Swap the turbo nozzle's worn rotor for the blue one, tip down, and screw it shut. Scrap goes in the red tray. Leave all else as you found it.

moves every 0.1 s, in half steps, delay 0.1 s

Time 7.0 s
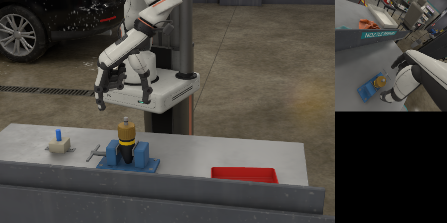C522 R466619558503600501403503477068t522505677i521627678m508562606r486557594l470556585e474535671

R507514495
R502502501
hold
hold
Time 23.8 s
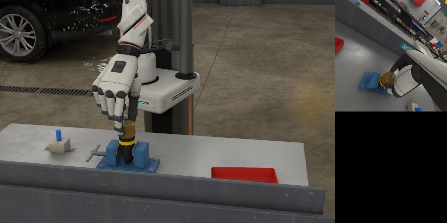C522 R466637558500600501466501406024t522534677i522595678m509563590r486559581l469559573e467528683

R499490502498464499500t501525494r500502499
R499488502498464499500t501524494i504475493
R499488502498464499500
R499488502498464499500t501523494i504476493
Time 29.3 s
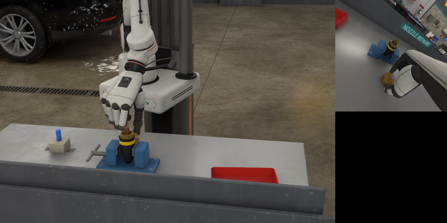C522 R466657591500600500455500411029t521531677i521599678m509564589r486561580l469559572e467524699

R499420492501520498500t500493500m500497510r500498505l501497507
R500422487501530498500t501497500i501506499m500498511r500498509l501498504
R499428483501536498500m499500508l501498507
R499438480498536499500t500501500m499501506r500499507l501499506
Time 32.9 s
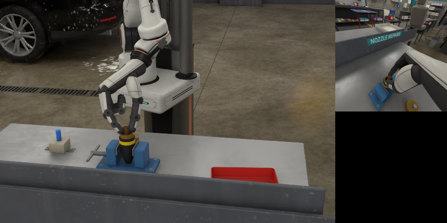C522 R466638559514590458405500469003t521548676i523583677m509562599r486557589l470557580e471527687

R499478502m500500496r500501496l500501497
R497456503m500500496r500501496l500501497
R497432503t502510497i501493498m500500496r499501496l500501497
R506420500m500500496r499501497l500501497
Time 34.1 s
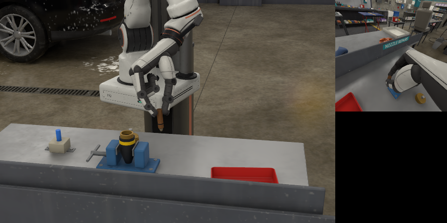C522 R492621546517589459407500464001t521551676i523582677m509564589r486560580l469559572e478530681

R592520458494486498500
R592518458495486496500
R591520459495484496500
R589518458493484496500
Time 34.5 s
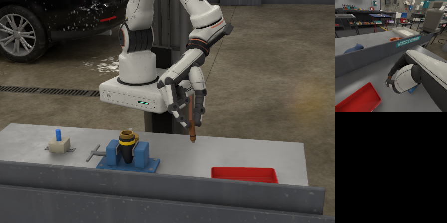C522 R513626536522588458411500455001t521551676i523582677m509564589r485561579l469559572e486537671

R589522458493486496500
R591526459495488496500
R578534464497492497500
R562538471497496497500
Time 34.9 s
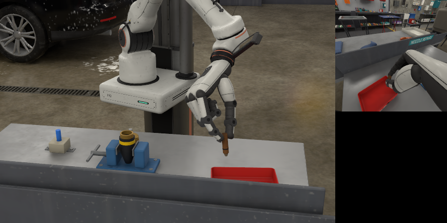C522 R533631527527587458416500446001t521551676i523582677m509564589r485561579l469559572e494547662

R547536480
R532528485497498497500
R517514493
hold
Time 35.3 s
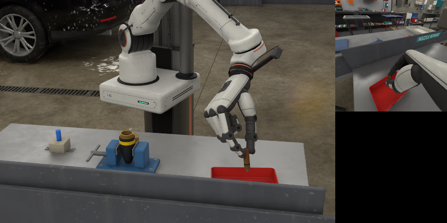C522 R544639521528586458417500444001t521551676i523582677m509564589r485561579l469559572e501556656

hold
R497498503
R497502503
R497516503
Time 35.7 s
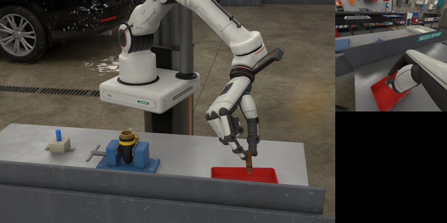C522 R545639521529586458417500444001t521551676i523582677m509564589r485561579l469559572e501557656

R497532503
R496550505
R495554509
R486548522
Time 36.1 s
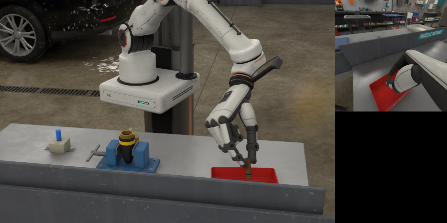C522 R544646521529586458417500444001t521551676i523582677m509564589r485561579l469559572e502558655

R478534534
R477522533
R483518525
R491510513
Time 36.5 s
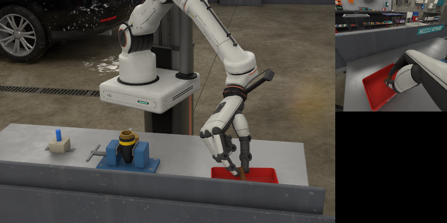C522 R541655527530585457417501444001t521551675i523582677m509564589r485561579l469559572e500556656

hold
Rt500509498i502490497
hold
Rt500507499i501493498
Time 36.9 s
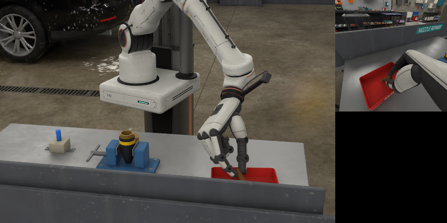C522 R540656528529586458417501444001t521551676i523582677m509564589r485561579l469559572e500555657

Rt500502499i500498499
R499496502499498502500t501500500i500501500
Rt501499499i500501500
R499494502t500498500i499502500
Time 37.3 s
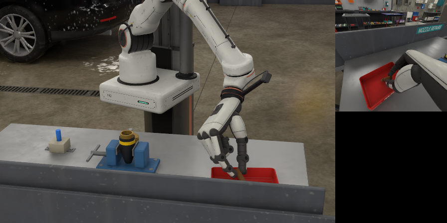C522 R540656528529586458418500443002t520550676i523583677m509564589r485561579l469559572e500555657

R499476502t500498500i499502500
R497456503t500493500i499507500m500499502r500499502l500499502
R487436509t500487500i499513500m500500503r501496504
R474424515t500483501i499518501m500498510r500498508l501497507
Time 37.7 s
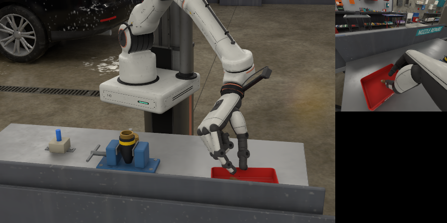C522 R540652528529586457418500443007t521547676i522586677m509563589r485560580l469559573e499553658

R458414522t500482501i499518501m500499507r500499506l501499504
R444418528i500511501m500497507r500500504l502497505
R430426535503502500500i500505500m499500507r500500503l501498504
R421440540503506500500m499501507r500500503l501498504
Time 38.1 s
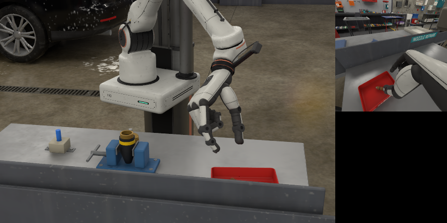C522 R531635532529585457418500443037t521526677i521607678m509561598r486558587l470556579e492543666

R412462543503512500500r500500503
R407478547503516500500r500500503l500500502
R406490548503518503500r500500503l500501502
R403496548505520504500
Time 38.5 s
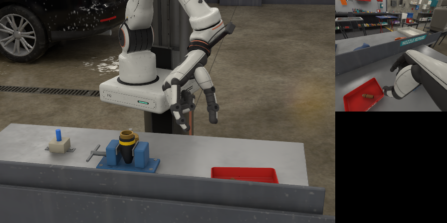C522 R513626541527586456414501450040t521524677i521609678m508562605r486557591l470554583e483533677

R403500548504520501500
R404502547504520501500
R403500548504520501500
R404500547504520501500
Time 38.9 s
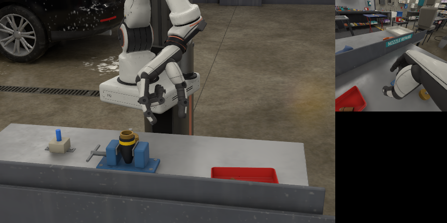C522 R492625551520587455407501462040t521524677i521609678m508562605r486557593l470555584e477528685

R403500548505522504500
R404500547505522504500
R403500548504520501500
R403500548504520501500
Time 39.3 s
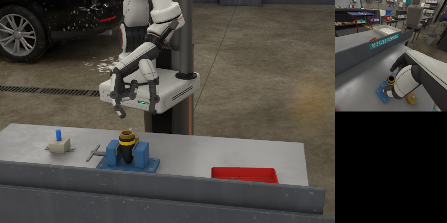C522 R472626561512588455403501476040t521524677i521609678m508562605r486557593l470555584e471525693

R404498547503520503500
R405498545503520503500
R404500547505520504500
R404500547505520504500
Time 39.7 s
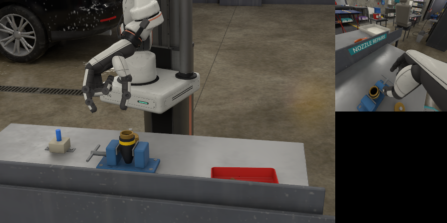C522 R451626571506589455401502490040t521524677i521609678m508562605r486557593l470555584e467523700

R404506547504520501500
R405514545503518503500
R411532542503514503500
R419548539502510501500
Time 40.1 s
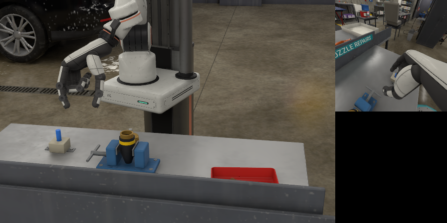C522 R430627581500590457400501503040t521524677i521609678m508562605r486557593l470555584e465523704

R432558533
R444558528500504503500
R459546520
R471534515
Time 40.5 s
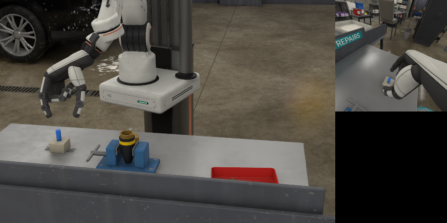C522 R415638589498591458400501508040t521524677i521609678m508562605r486557593l470555584e463523702

R485518508
hold
hold
R500500503
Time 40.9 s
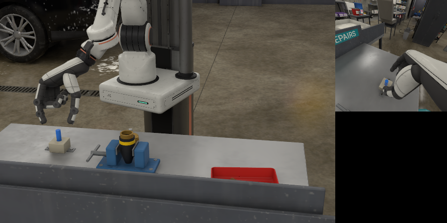C522 R411643590497591458400500508040t521524677i521609678m508562605r486557593l470555584e462524699

hold
R499502502t500504500i500497500
R498518496t500510500i500492500
R498536493t500513500i500488500
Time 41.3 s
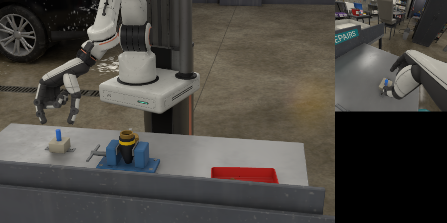C522 R411644591497591458400500508039t521525677i521608678m508562605r486557593l470555584e462524699

R498540493t500513500i500488500
R500530494t500512500i500488500
R498516499t500511500i500488500
Rt501511500i501488500
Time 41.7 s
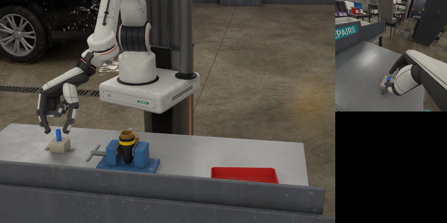C522 R411651589497591458400500508017t521540677i522595678m508562605r486557593l470555584e461525692

R500498503t500504500i500493500
Rt500505499i500495499m500500499r500500499l500500499
Rt500509497i501491497m500500495r500500496l501501497
Rt501514496i502487496l501501496
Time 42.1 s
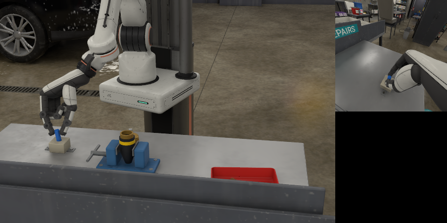C522 R411652589497591458400500508002t521549677i522584678m508562605r486557593l470555584e460525692

Rt501512496m500500495r500500496l501501496
Rm500500496r500500496l501501496
Ri502490497m500500496r500500496
Rm500500496r500501496l500501497
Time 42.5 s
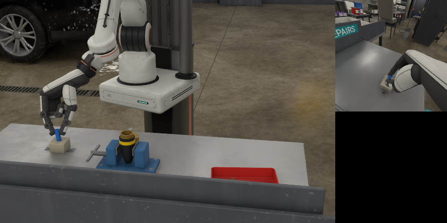C522 R411652589497591458400500508000t521551676i523582678m509563599r486557588l470557579e460525692

R499494502m500500496r500501496l500501497
R499478502m500500496r500501496l500501497
R500456503m500500496r499501496l500501497
R504432501m500500496
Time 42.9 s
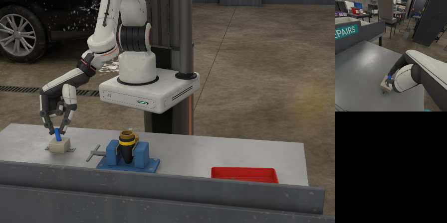C522 R411650589497591458400500508000t521551676i523582678m509563594r486558583l470558575e461525693

R511416496t502511497m500501496r499502498l500501498
R534414482
R560428470
R581440459
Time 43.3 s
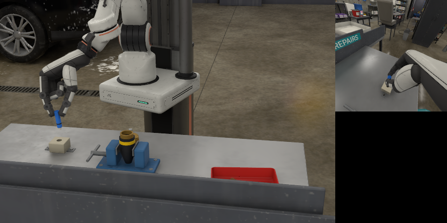C522 R414634587496591458400500509001t522551676i523582678m509564590r485560580l469559573e463523702

R589452455501498498500
R592460452501494498500
R590464451498488499500
R585476454498478499500
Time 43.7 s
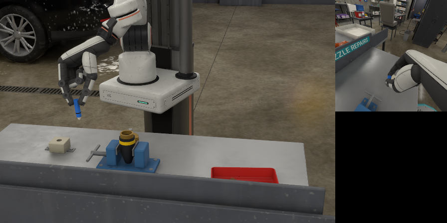C522 R432623577496591458400500508001t522551676i523582678m509564589r485560580l469559572e466523700

R582484457498468499500
R575492459500462497500
R570496462500462497500
R565506464498466499500
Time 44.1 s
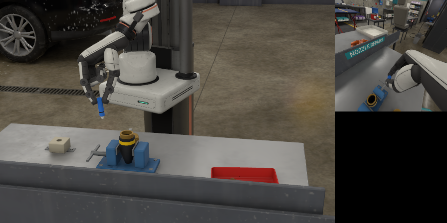C522 R450619567505591459401500487001t522551676i523582678m509564589r485560580l469559572e467524698

R563516467498474499500
R552524474498484499500
R532522485
R515514495
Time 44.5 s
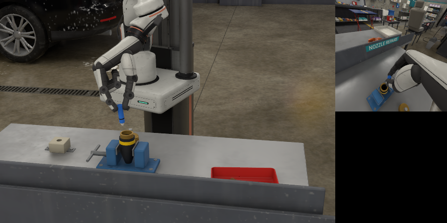C522 R463623560513591461405500469001t522551676i523582678m509564589r485560580l469559572e469525694

hold
hold
hold
R500510503
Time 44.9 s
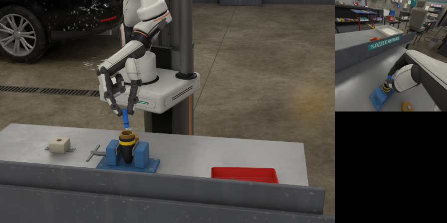C522 R466625559513591460405500469001t522551676i523582678m509564589r485560580l469559572e470525692

R500524503
R500532503
R500532503
R499532504
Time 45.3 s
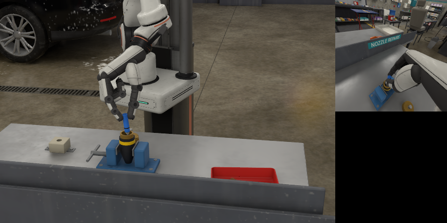C522 R466629559513591460405500468001t522551676i523582678m509564589r485560580l469559572e470526690

R499532502
R499526502
R499520504
R499512504
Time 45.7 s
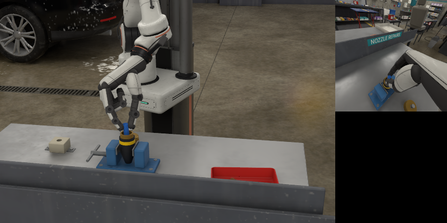C522 R466636559513591460405500468001t522551676i523582678m509564589r485560580l469559572e471527687

hold
hold
R499500502500498500500t501506498i500494498
Rt500499500i500499500
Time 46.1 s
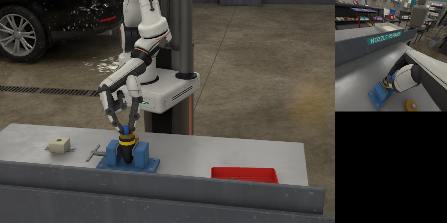C522 R466637559514591460405500468001t522551676i523582678m509564589r485560580l469559572e471527687

Ri500501500
R500496503t500498500i500502500
R501482508t500498500i500502500
R500464516500498500500t500497500i500502500
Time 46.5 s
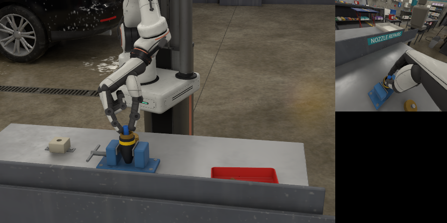C522 R466637560514591460405500468004t522549676i523584678m509564589r485560580l469559572e471527687

R499456528505492504500t500492500i499508500m500497504r500499502l501498504
R498462536509484508500t500486500i499513500m500499505r500497509l500498504
R500476537515478510500t500483500i499517500m500499511r500498508l501497508
R500490534518474513500t499482500i499518500m500501507r500499504
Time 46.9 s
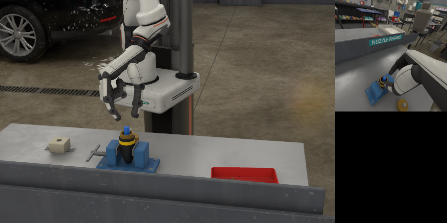C522 R466629566513593465408498460019t522538676i522595678m509562594r486558586l469557576e469525695

R501498533519474511500t499482500i499518500m500500504r500500503l500500504
R501500533519474511500t500482500i500518500m500499506r500500503l500500502
R500500534518472513500t500482500i500517500l501500503
R500498534516472512500t500487500i500512500r500500503l501500502
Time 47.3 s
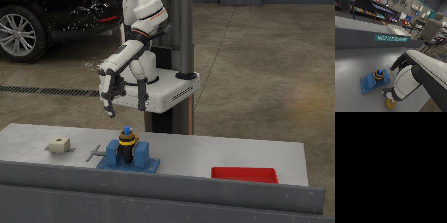C522 R466629573509598482419497442053t521515676i522618678m509562603r486557590l469556582e468523700

R501498535516472512500r500500503l501500502
R501504535518474513500
R502526541516478512500
R502550544512484508500
